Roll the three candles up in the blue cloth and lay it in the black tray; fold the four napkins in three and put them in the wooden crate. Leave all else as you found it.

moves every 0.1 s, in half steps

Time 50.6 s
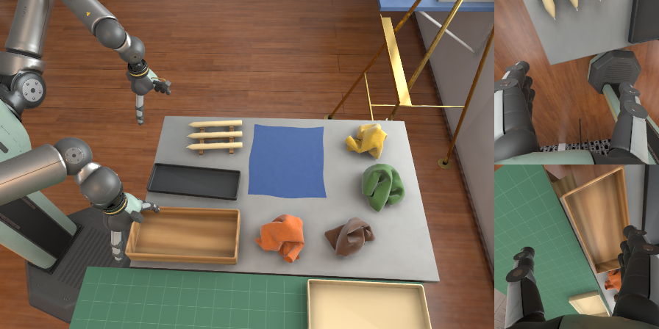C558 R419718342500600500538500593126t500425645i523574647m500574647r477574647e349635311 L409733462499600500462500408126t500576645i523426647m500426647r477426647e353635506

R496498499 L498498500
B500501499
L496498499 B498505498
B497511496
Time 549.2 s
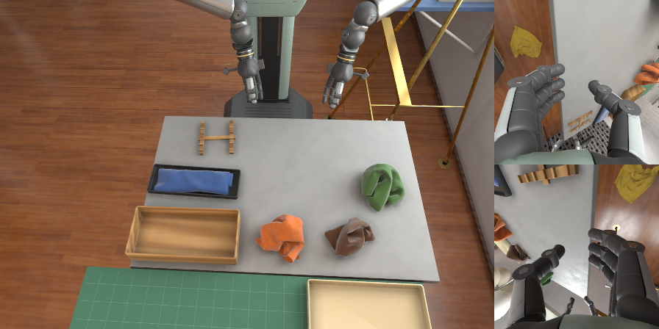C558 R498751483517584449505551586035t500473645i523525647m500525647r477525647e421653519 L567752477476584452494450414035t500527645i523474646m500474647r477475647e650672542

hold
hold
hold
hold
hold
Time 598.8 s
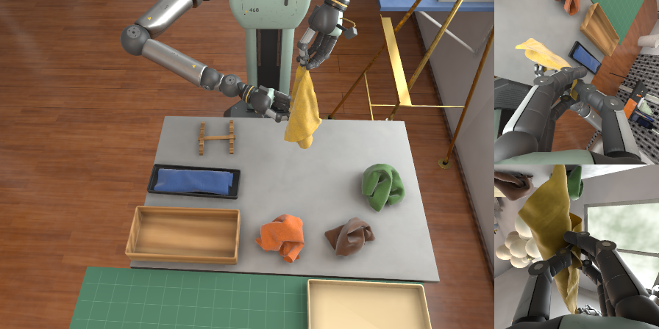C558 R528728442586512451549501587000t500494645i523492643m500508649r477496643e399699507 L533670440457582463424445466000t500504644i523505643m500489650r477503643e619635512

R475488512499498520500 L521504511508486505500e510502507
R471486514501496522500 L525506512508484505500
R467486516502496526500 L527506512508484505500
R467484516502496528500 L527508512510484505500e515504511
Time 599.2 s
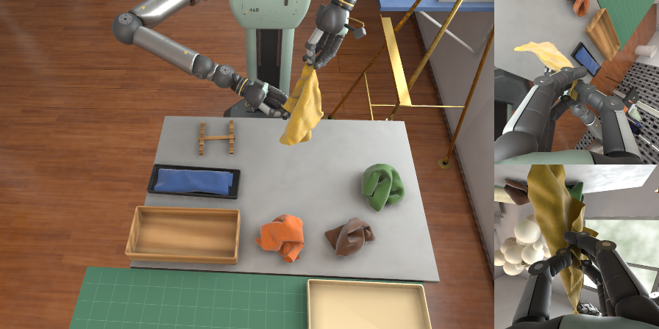C558 R522726445584526453546509588000t500494645i523492643m500508649r477495643e394689511 L538672442458583463431444454000t500504644i523505643m500489650r477503643e623636514

R469484516502496528500e489440513 L527510512510482505500e515498517
R471482514502496526500e495442512 L525512512510482505500e517502515
R471478516502496526500 L523514515510482507500
R473478514502496528500 L523516513510482507500
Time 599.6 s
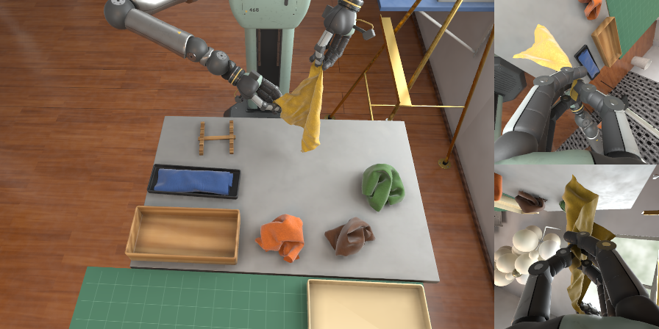C558 R516723448580541455542516589000t500494644i523492643m500508649r477495643e392677514 L543674444459584464439446442000t500504644i523505643m500489650r477503643e627637518

R475478514500494528500 L523516513510484505500
R475476516500494528500 L523516513510484505500
R475474516502496526500 L521518513510482505500
R477474516502496526500 L519520513510482505500
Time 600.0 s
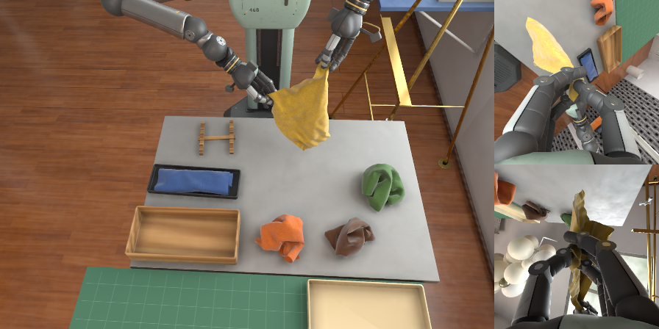C558 R510718451570558459534524591000t500494644i523492643m500508649r477495643e393666516 L548679447460585465451448429000t500504644i523505643m500489650r477503643e630640519

R477472514502496528500 L517522513510482507500
R479470513502496528500 L517522513510482507500
R481470513502498528500 L517522513510482505500
R481470515500498528500e528442504 L515524515510484505500
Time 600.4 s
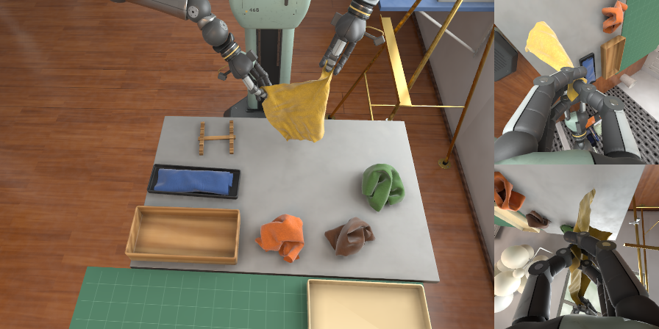C558 R505713454558572461526529592000t500495644i523492643m500508649r477495643e397655517 L552684449461586467464452420000t500504644i523505643m500489650r477503643e634644520

R481470515500496526500e530442506 L513524515510484507500
R485468515502496526500e534446504 L511524513510482507500
R487466515502496528500 L509526513510482505500
R489466515502496528500 L507530514510482505500
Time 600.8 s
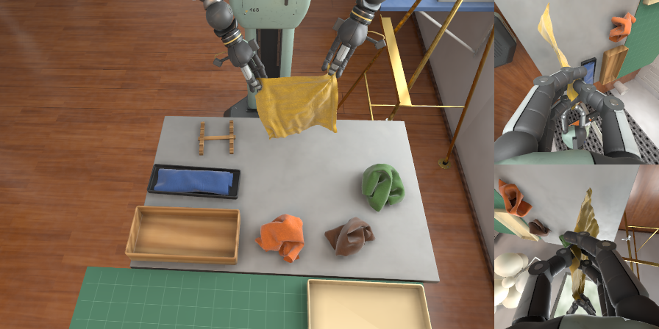C558 R501706457544582463517533593000t500495644i523492643m500508649r477495643e403643519 L555690452461586469477458412000t500504644i523505643m500489650r477503643e638648521

R489466513502496526500 L507528514510484505500
R491468513502496524500 L507526514510484505500
R491470513499498522500 L505524512508486505500
R493478510499498518500 L503518510506490504500
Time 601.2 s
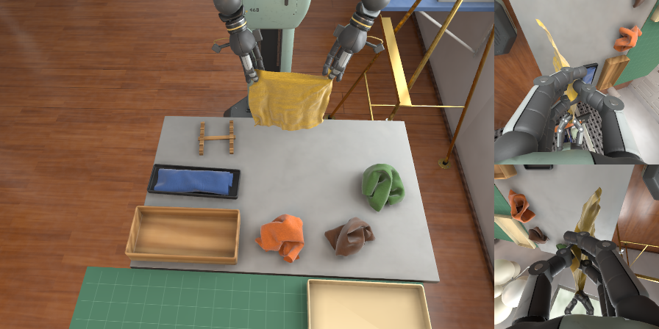C558 R499700459531588465509534594000t500495644i523492643m500508649r477496643e412634520 L556695454461587470489463408000t500503643i523505643m500489650r477503643e640651522

R494484506501498512500 L503510508504492502500
R496492504 L500506504
R496498502500500502500 L498502502
hold
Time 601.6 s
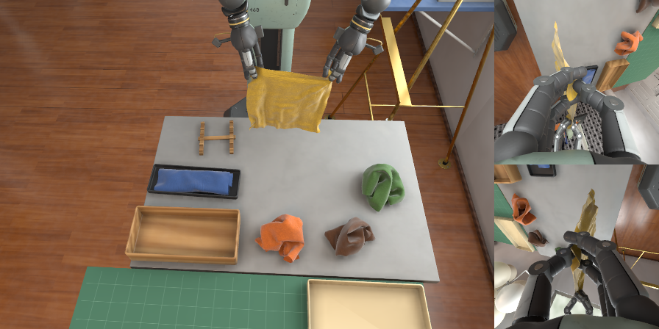C558 R498698460524591465506534594000t500495644i523492643m500508649r477496643e415631520 L557698455461587470494465406000t500503643i523505643m500489650r477503643e641653522

L498498502500500500500
hold
hold
hold
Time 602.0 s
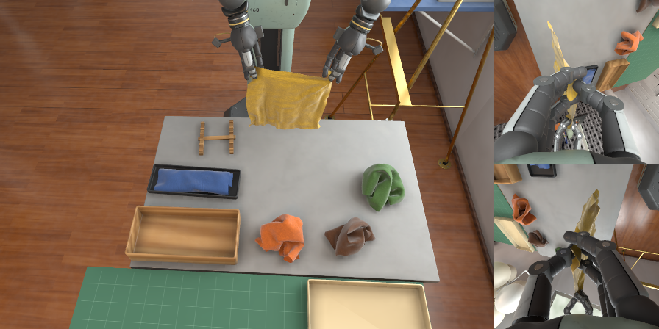C558 R498698460524591465506534594000t500495644i523492643m500508649r477496643e415631520 L556698455461587471494465406000t500503643i523505643m500489650r477503643e641653522

hold
hold
L500498504
hold
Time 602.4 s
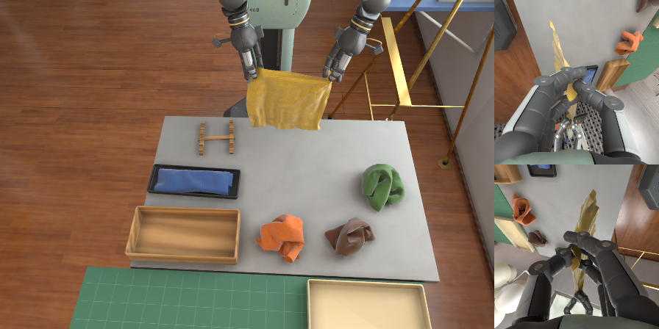C558 R498698460524591465506534594000t500495644i523492643m500508649r477496643e415631520 L556698455461587471494465406000t500503643i523505643m500489650r477503643e641653522

hold
hold
hold
hold
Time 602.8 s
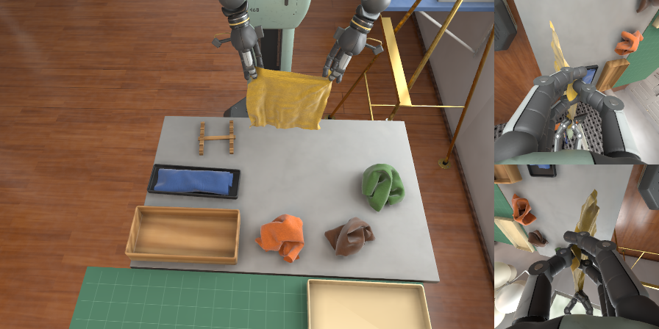C558 R498698460524591465506534594000t500495644i523492643m500508649r477496643e415631520 L557698455461587471494465406000t500503643i523505643m500489650r477503643e641653522

hold
hold
R498504500 L500504500
R500512496500500502500 L500512496500498498500
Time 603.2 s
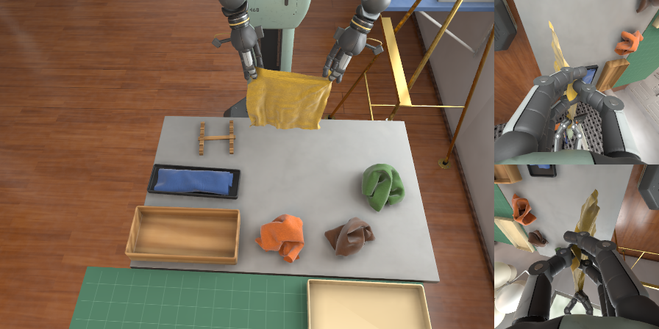C558 R498698460524591465506534594000t500495644i523492643m500508649r477496643e415631520 L557698455461587470494465406000t500503643i523505643m500489650r477503643e641653522

R499520490 L502522494e496500496
R501526484 L501530492500498496500
R501530482500502502500 L501534488
R499532480 L501536486500498496500
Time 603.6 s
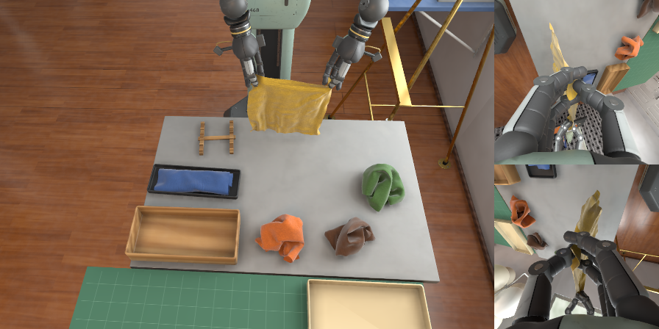C558 R499704456522591466505534594000t500495644i523492643m500508649r477497644e417633517 L557705452463588470494466406000t500503643i523505643m500489650r477503643e640654520

R498530474 L503532480
R496526470e511510483 L500528474
R496524468 L498524468
R496522466498500500500 L498522468
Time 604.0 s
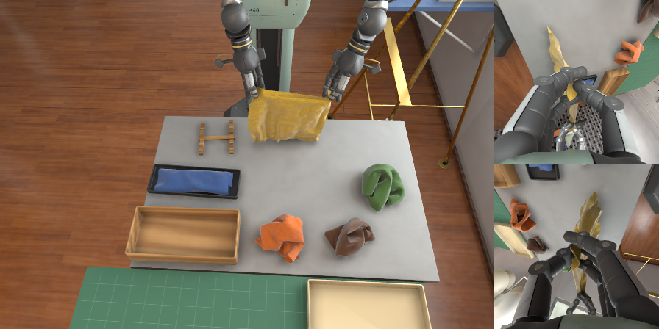C558 R499710450522591466506534594000t500495644i523492643m500508649r477497644e419635513 L557711447464588470495466406000t500503643i523505643m500489650r477503643e639656517

R496518466 L498518464
R496514464 L498516462
R493514460 L498512462
R493512460 L498512462
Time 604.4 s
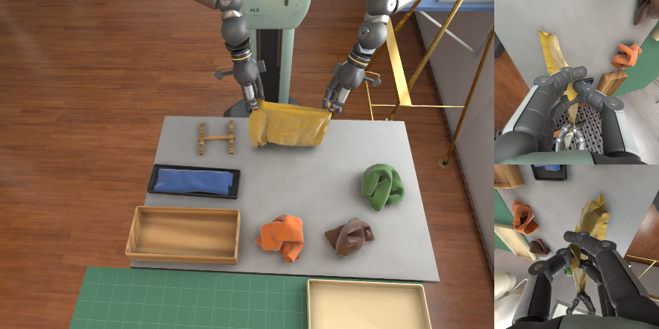C558 R498715441522591465505534594000t500495644i523492643m500508649r477497644e422638509 L557715438464588470494466406000t500503643i523505643m500489650r477503643e636656512

R495510460 L498512462
R496510462 L498512462e477494477
R496514462 L498512462
R496514462 L498512462
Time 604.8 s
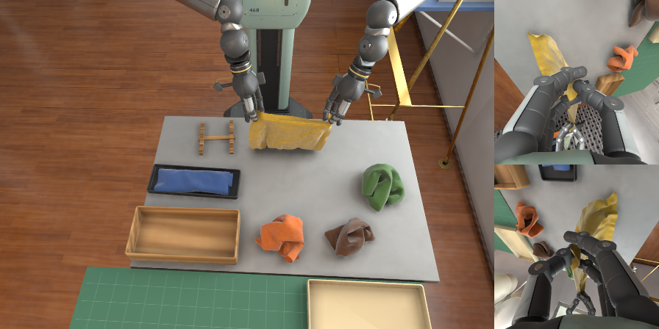C558 R498718432522591466505534594000t500495644i523492643m500508649r477497644e425641505 L556719429463588470494466406000t500503643i523505643m500489650r477503643e631656507

R496516462 L498516464
R496518462 L498518464500500498500
R496520464 L498520464
R494520466 L498520466
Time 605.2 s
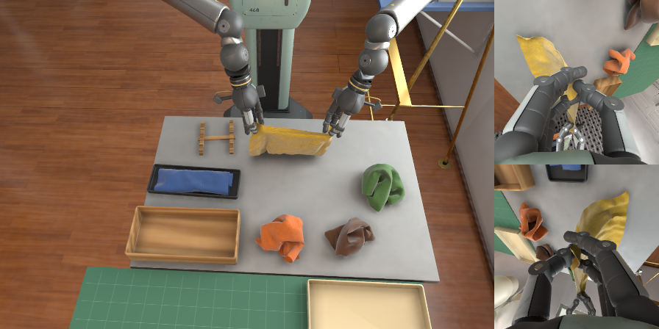C558 R497722425521591466505534594000t500495644i523492643m500508649r477497644e429645501 L556722422464589471494467406000t500503643i523505643m500489650r477503643e626657502

R494520466 L498520466
R496520466e521516485 L498520466
R496518468e521514485 L498520468
R496516472e519516485 L500518474
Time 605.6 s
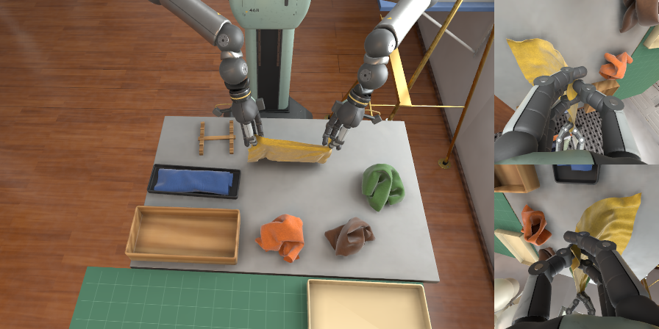C558 R497727416521591465505534594000t500495644i523492643m500508649r477497644e433648498 L555728413464589471494467406000t500503643i523505643m500489650r477503643e622659498

R495514478e515516487 L499512480
R495508486 L499506486
R498502494 L500502494
R498498500
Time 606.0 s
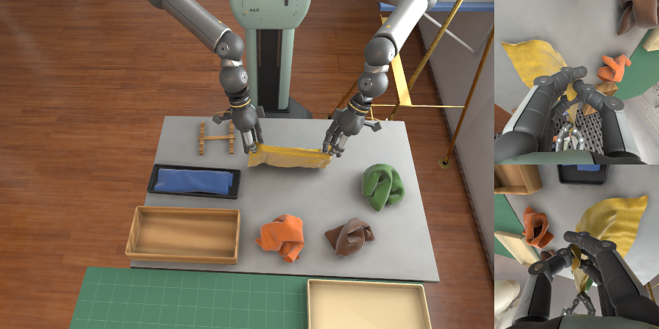C558 R496730412521591465505534594000t500495644i523492643m500508649r477497644e435650496 L555731409464588471494467406000t500503643i523505643m500489650r477503643e619660496

hold
hold
hold
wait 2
R497500508 L499500510498500498500
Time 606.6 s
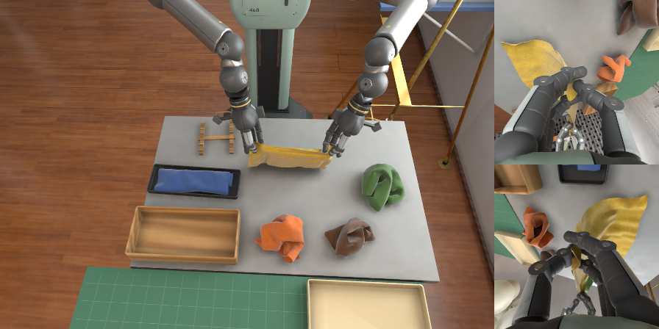C558 R497730412521591465505534594000t500495644i523492643m500508649r477497644e435650496 L555731409464588470494466406000t500503643i523505643m500489650r477503643e619660496

R495504512 L497502518
R495506518496502500500 L498504528496498498500
R496508524 L498508534494498496500
R496512528496502502500 L497512540494498496500
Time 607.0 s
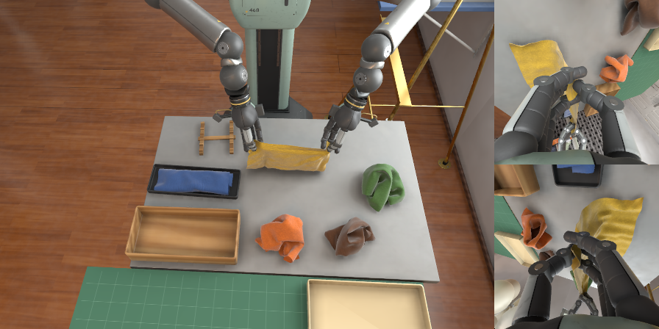C558 R496732416521591463506536593000t500495644i523492643m500508649r477497644e432650497 L554733415466588467494463407000t500503643i523505643m500489650r477503643e623661498

R496516530494502502500 L497516542494498496500
R498518536494502502500 L499518542494498494500
R498518538494502504500 L501520542494498494500
R501518540492502505500 L501520542492496495500
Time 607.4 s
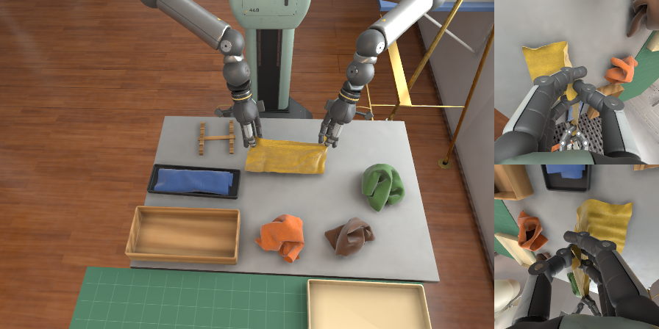C558 R496736423517589459506541591000t500495644i523492643m500508649r477497644e428650498 L554737423469587462495458409000t500503643i523505643m500489650r477503643e629663502

R501520542492502505500 L501522542492496495500e515502513
R501522540492502505500 L501520542492498495500
R498524538492502505500 L501520540492498495500
R500524538492500503500e500500500 L500524538494498494500
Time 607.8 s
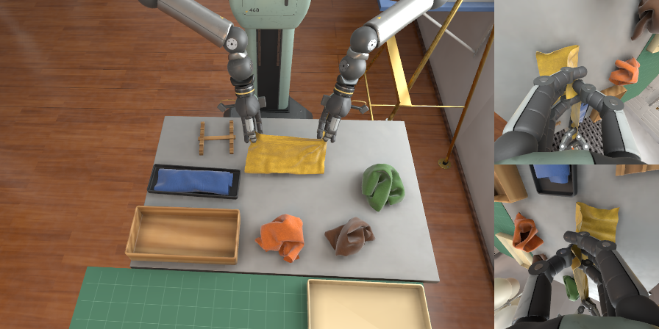C558 R497741431514587453506546588000t500495644i523492643m500508649r477497644e426650499 L555742432474586456495453412000t500503643i523505643m500489650r477503643e633664505

R502524538492500503500 L500526536494498496500
R502526536492502503500 L500526536492498499500
R500528536492502503500 L500528538492498499500
R500526536492502503500 L500526536492498497500
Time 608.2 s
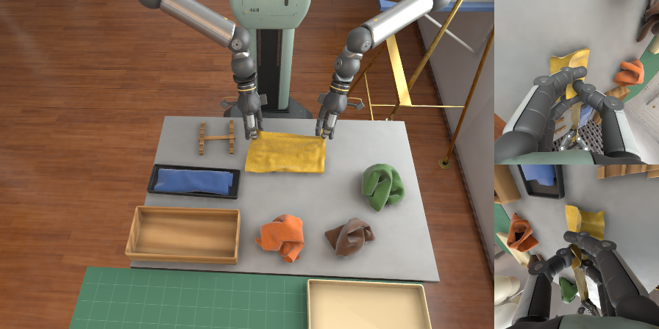C558 R497747439512584448506552585000t500495644i523492643m500508649r477497644e427651499 L555748439476583450495448415000t500503643i523505643m500489650r477503643e636667507

R500526536492500503500 L500526536492498497500
R500526536492500503500 L500528536492500497500
R500528536492502503500 L500528534492500497500
R502528534492502503500 L502528534492498497500
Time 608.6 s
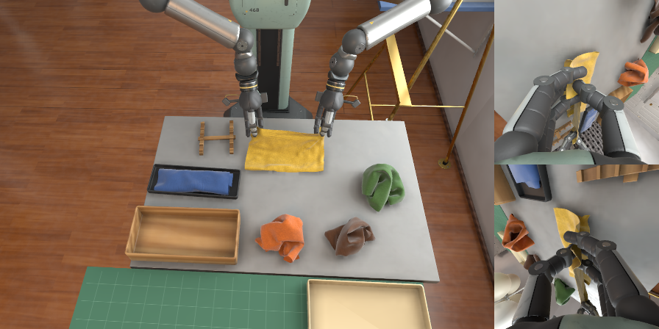C558 R498753446510581443505557582000t500495644i523492643m500508649r477497644e429653497 L555754446478581445495443418000t500503643i523505643m500489650r477503643e638671509

R502530534492502503500 L502530534492496497500
R500530534492502503500 L500528534492498497500
R500528534492502503500e531510486 L500528534492498497500e500514496
R500526530492502503500 L500526530492498499500e500514496
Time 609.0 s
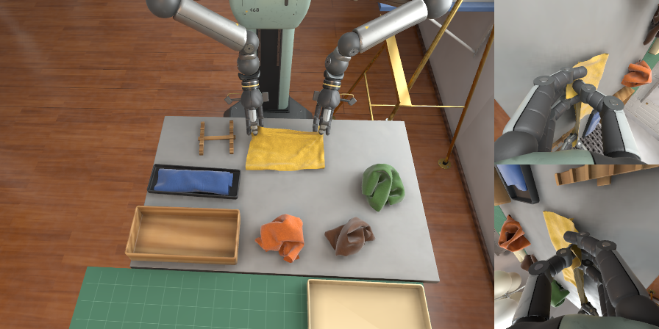C558 R498760453508578438505562579000t500495644i523492643m500508649r477497644e434655494 L556761453481577440495438422000t500503643i523505643m500489650r477503643e639675508

R500524528494502502500 L500524528494498498500
R499518522496502502500 L499518522496498498500
R499512516496500502500 L499512516496498498500
R499506510 L499506508
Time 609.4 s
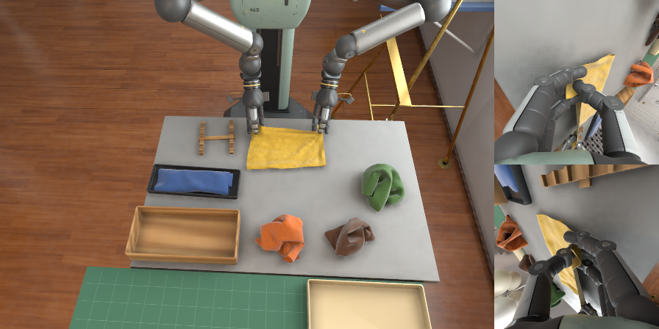C558 R499764457506576436505564577000t500495644i523492643m500508649r477497644e440658492 L556764457482576437496435424000t500503643i523505643m500489650r477503643e639677507

L498500504
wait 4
Rt500513493r500498499 Lm500519492
Rt500508495i500505501m500489494r500502500 Lt500493496i500496501m500515493r500497501
Rt500503499i500509503m500493497r500505502 L500498502t500499499i500493502m500510495r500494502
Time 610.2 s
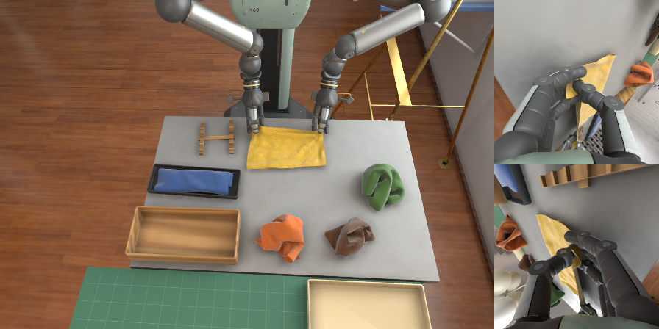C558 R499764457506576436505564577000t500495644i523494643m500509649r477499644e441658492 L556764457482576437496435424000t500503643i523503644m500488650r477502644e639678507

Rt500495501i500516504m500500498r500510503 L500498502500502500500t500507502i500487503m500503496r500489503
Rt500497501i500510502m500496497r500507502 Lt500505502i500492502m500506496r500493502
R500498504500502500500t500493501i500509501m500499497r500508501 L498496504t500508502i500492501m500503496r500493501
R500496506t500496501i500503501m500498498r500503501 L498494506i500497501m500503498r500497501
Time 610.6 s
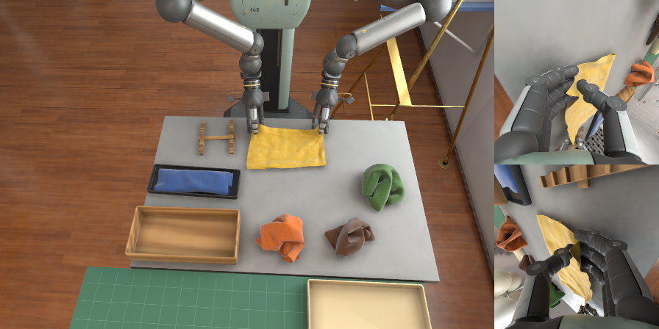C558 R499764457506576436505564577000t500490645i523507646m500508647r477508646e441658491 L556764457482576437495435424000t500510645i523493646m500492646r477493646e639678508

R501494512t500493500i500505500m500502498r500504500 L499494510502500498500t500508501i500495501m500498499r500494501
R499494518502500500500t500498500i500503500m500502500r500502500 L501494516504500498500t500503500i500498500m500498500r500497500
R499494520504500500500t500496500i500505500m500505501r500505500 L499492520504500500500t500504500i500495500m500495501r500495500
R499494520504500500500t500499500i500503500m500503501r500503500 L499492520t500500499i500498500m500497501r500498500
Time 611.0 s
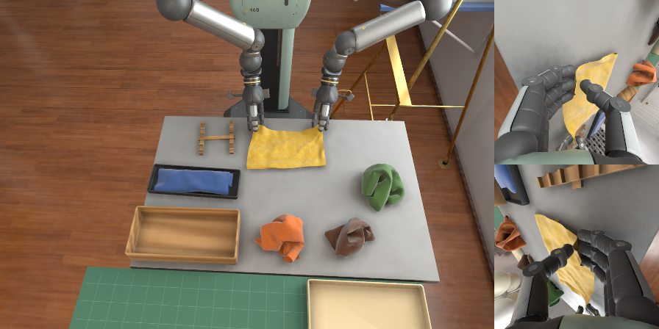C558 R499763460506578437505563578007t500486645i523511646m500511646r477512647e442657492 L557763460482577439495437422008t500515645i523489646m500489646r477488647e639677508

R501494518t500496500i500505500m500505500r500505500 L499494518502500500500t500503499i500495500m500495500r500496500
R501496514502500498500t500493500i500507500m500508500r500507500 L499496514t500506500i500493500m500493500r500493500
R499496508t500492500i500508500m500509500r500508500 L499496508t500508500i500492500m500492500r500492500
Li500494500
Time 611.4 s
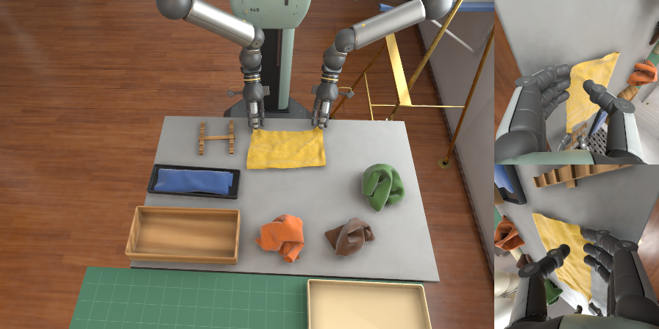C558 R499762462506578438506562579022t500480645i523518646m500519646r477519647e441656492 L557763462482578439495438422021t500520645i523482646m500482646r477481647e639676509

Lm500496500
Rm500501500
hold
hold
L496498500
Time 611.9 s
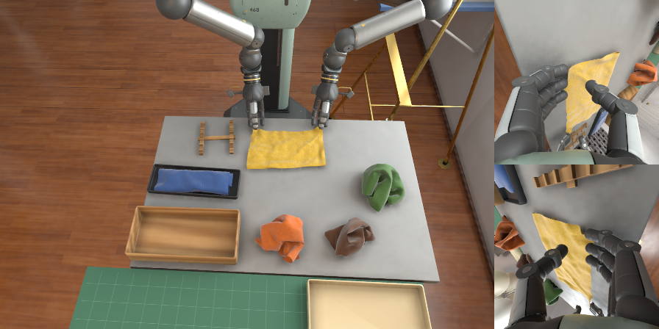C558 R499762462506578438506562579026t500478645i523520646m500521646r477521647e441656492 L557763462482578440495438422026t500523645i523479646m500479646r477479647e639676509

hold
L496498502
hold
hold
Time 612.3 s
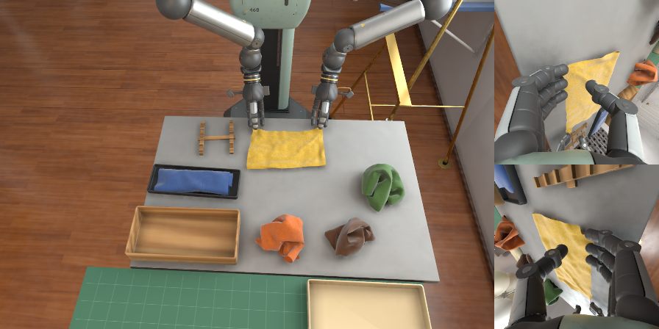C558 R499762462506578438506562579026t500478645i523520646m500521647r477521647e441656492 L556763462482578440495438422026t500523645i523479646m500479646r477479647e639676508

hold
R498494498504500502500t500499500i500502500m500501500r500501500 L498492498506500498500t500501500i500499500m500499500r500499500
R498486494510500501500t500498500r500502500 L497484492510498495500t500502500i500498500m500498500r500498500
R497478488516502501500t500497500i500503500m500503500r500503500 L495476486516496495500t500503500i500497500m500497500r500497500
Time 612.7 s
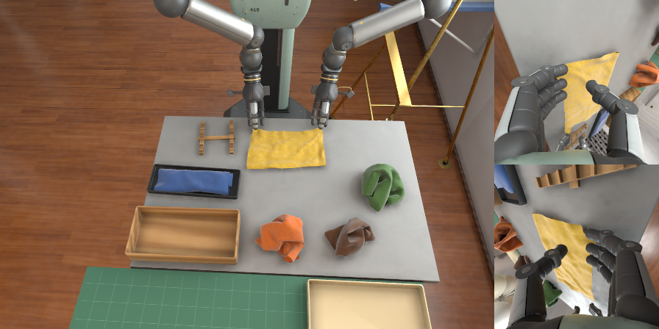C558 R499760461505581442505558582028t500477645i523522646m500522647r477522647e440655493 L556761461484581444494442419028t500524645i523478646m500478646r477478647e637673506

R499474484520502503500t500499500i500501500m500501500r500501500 L495474484522494493500t500502500i500498500m500499500r500498500
R501478482524500502500t500496500i500504500m500504500r500504500 L495476480523494490500t500504500i500496500m500496500r500496500e460454474
R503482478526500502500t500498500i500501500m500501500r500501500 L493482478526494492500t500502500i500498500m500499500r500498500e456458475
R502492472528498502500t500495500i500504500m500504500r500504500 L488490475528494494500t500505500i500495500m500496500r500495500e456474473
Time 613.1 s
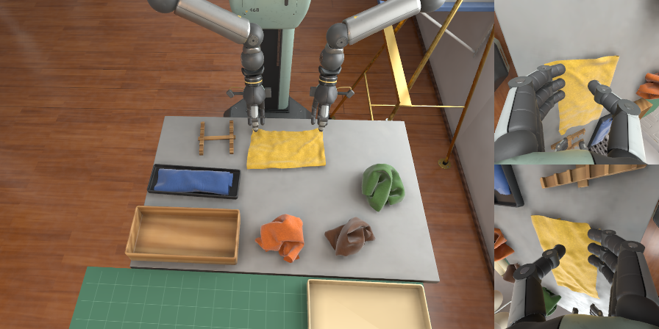C558 R499756457503591458504542591033t500474645i523525646m500524647r477525647e435652495 L555757457491591459495458409034t500527645i523475647m500475647r477475647e629664502

R504502470528498502500t500499500i500501500m500501500r500501500 L488500473530494494500t500502500i500499500m500499500r500499500
R504508470530498502500t500496500i500504500m500504500r500504500 L486506473530494494500t500504500i500496500m500495500r500496500
R506508470530496504500t500499500i500501500m500501500r500501500e529510488 L486506473530496496500t500501500i500499500m500498500r500499500
R506506470528496504500t500496500i500504500m500504500r500504500 L486504473528496496500t500504500i500495500m500495500r500495500
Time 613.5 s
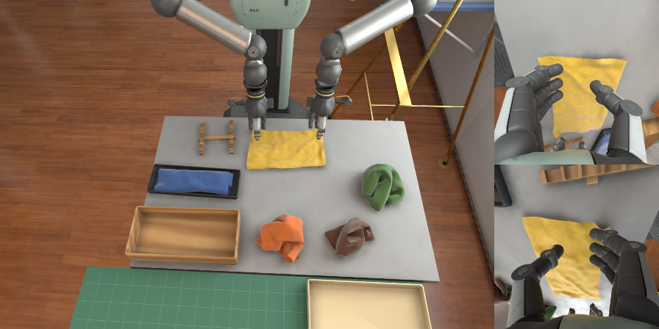C558 R500759450501598480501520598039t500471645i523527647m500527647r477527647e438655493 L552759451496598480497480402040t500530645i523472647m500471647r477472647e619662495

R506506470528498502500t500499500i500501500m500501500r500501500 L486506473528496494500t500501500i500499500m500499500r500499500
R504508470528498502500t500496500i500504500m500504500r500504500 L486506473528496494500t500505500i500496500m500496500r500496500
R504510472526498502500t500499500i500501500m500501500r500501500 L486508475528494496500t500502500i500499500m500499500r500499500
R505514478520498503500t500496500i500504500m500504500r500504500 L489514479520496497500t500505500i500496500m500496500r500496500
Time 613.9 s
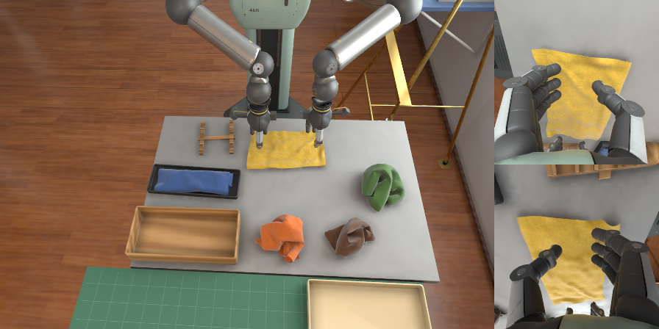C558 R502761443500600500499500600044t500468645i523530647m500530647r477530647e448659490 L550761445499600501500501400046t500533645i523469647m500469647r477469647e607663488

R503520484510498501500t500495500i500504500m500505500r500504500 L493520484510498497500
R499524490504500500500i500504500m500504500 L497524490i500497500
R498524494 L500522494
R498520496 L498518496
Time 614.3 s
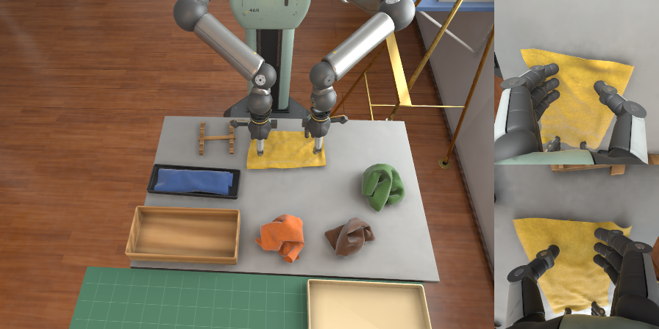C558 R502766441500600504499496600052t500464645i523534647m500534647r477534647e453663488 L549766443500600504501504400052t500536645i523466647m500466647r477466647e602666485

R498512498 L498514498
R498506500 L500506500
hold
R500498502
hold
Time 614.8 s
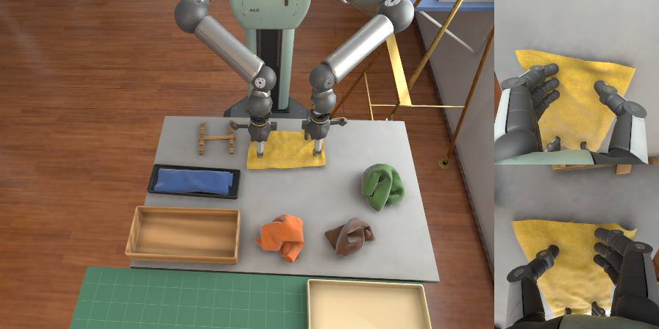C558 R502768441500600504499496600053t500464645i523534647m500534647r477534647e453665488 L549768442500600504501504400052t500536645i523466647m500466647r477466647e601668485

hold
R498500502 L498500502
R498502502 L498502502
R498504502 L498504502
R498504502 L500504502
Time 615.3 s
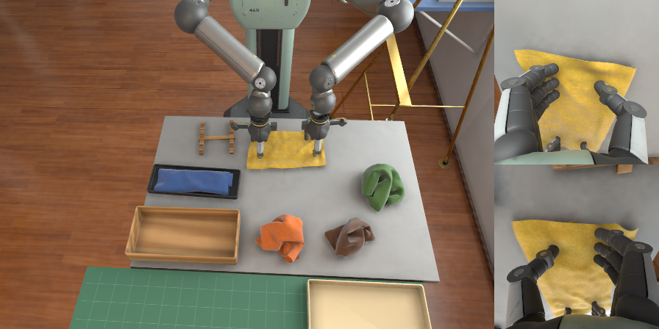C558 R502768440500600503499497600053t500464645i523534647m500534647r477534647e454665488 L549768442500600504501504400052t500536645i523466647m500466647r477466647e601668484

R498504504 L500504504
R500504504 L500504504
R500504504 L498504502
L498504502
